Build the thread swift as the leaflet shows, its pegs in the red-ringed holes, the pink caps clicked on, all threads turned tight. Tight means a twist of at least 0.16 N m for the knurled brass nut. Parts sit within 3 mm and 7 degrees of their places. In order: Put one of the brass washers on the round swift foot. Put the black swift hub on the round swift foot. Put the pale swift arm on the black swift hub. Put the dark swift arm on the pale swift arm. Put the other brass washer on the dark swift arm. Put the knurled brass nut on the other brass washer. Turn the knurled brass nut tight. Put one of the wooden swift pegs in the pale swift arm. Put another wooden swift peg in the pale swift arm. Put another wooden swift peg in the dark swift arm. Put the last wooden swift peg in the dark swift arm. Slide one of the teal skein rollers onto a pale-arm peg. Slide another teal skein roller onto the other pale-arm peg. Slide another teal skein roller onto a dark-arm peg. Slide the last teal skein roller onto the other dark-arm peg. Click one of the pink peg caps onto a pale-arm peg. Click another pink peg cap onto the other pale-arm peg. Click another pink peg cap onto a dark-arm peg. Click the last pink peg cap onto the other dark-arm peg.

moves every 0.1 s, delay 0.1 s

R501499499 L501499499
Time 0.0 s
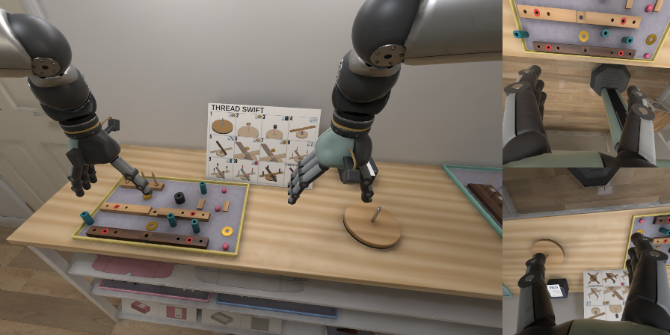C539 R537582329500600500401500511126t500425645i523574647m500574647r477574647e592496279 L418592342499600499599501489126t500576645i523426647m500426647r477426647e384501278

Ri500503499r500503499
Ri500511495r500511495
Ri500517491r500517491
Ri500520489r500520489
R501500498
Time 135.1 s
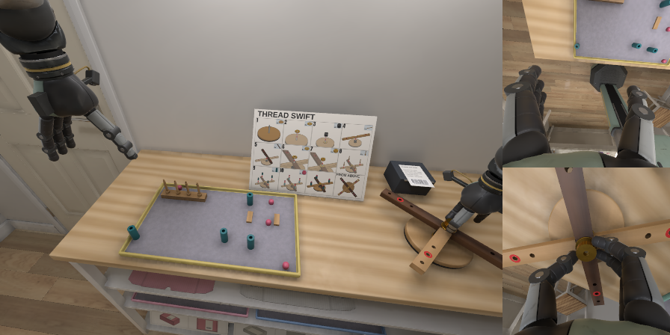C539 R639629345500600500583500556024t500479645i523517646m500521647r477578645e629542273 L418565342499600499599501489126t500576645i523426647m500426647r477426647e393488270

R501498502501448500500t500495499i500505500m500504499r500502499
R500498502501447500500t500493499i500507500m500506499r500513493
R500499501501448500500t500492500i500507501m500505500r500516491
R499499501500447500500t500495500m500502500r500519488e493492507
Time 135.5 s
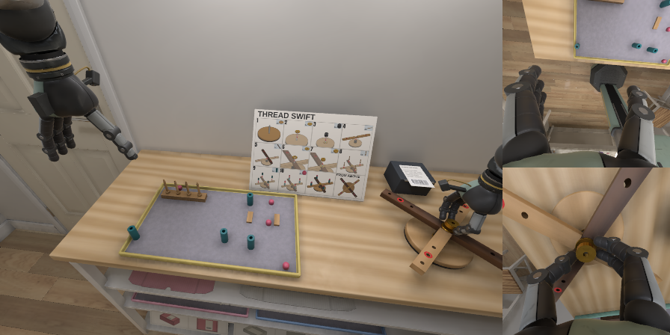C539 R640629346499600500520500598031t500476644i523521646m500524646r477581644e627539274 L418565342499600499599501489126t500576645i523426647m500426647r477426647e393488270

R499499502500448500500t500498501i500503501r500513491
R498499502501448500500r500509493
R498499501501447499500r500505496
R497498500501447499500t500501500e497500504
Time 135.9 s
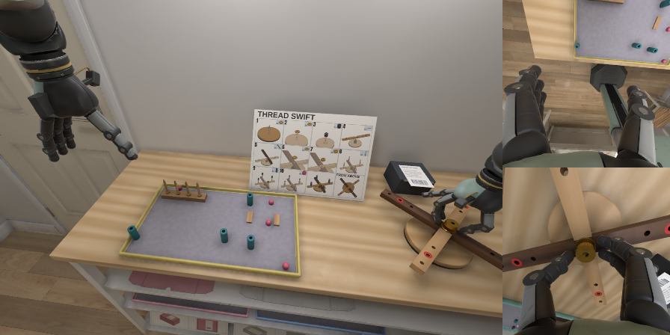C539 R639629347499600500444499583038t500471645i523526647m500527646r477600632e625536276 L418566342499600499599501489126t500576645i523426647m500426647r477426647e393488270

R496499500500448500500
R497500499500447500500e497501504
R497499500501447500500r500502498
R497499499501448500500e499501502
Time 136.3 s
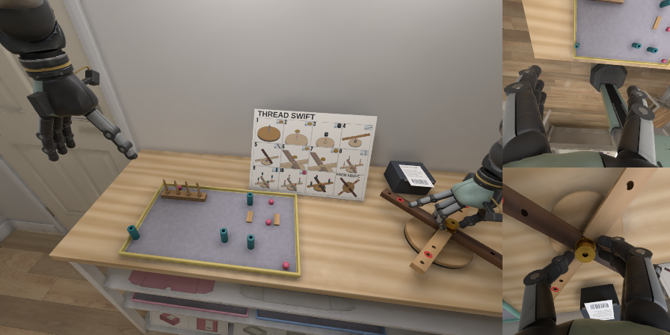C539 R638629348499600500401499516037t500472645i523526647m500527646r477601631e624535277 L418565342499600499599501489126t500576645i523426647m500426647r477426647e393488270

R496498498501447500500
R496499497500447500500e499501501
R497499497500448499500e500503501
R498499497501448500500
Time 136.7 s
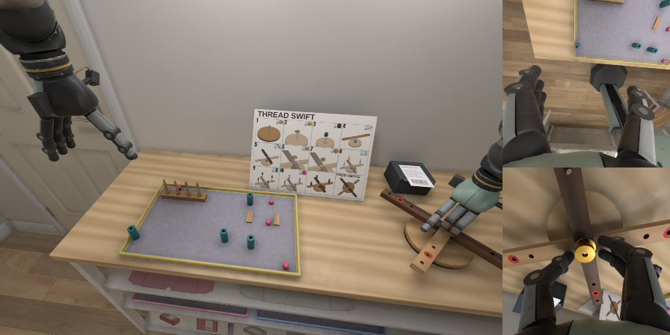C539 R637629347499600500420499440037t500472645i523526647m500527646r477601631e625535276 L418565342499600499599501489126t500576645i523426647m500426647r477426647e393488270

R498499496501447500500e500499500
R498499496501447500500e501502499
R499499496500447500500e500502500
R500499496500447500500e499500501
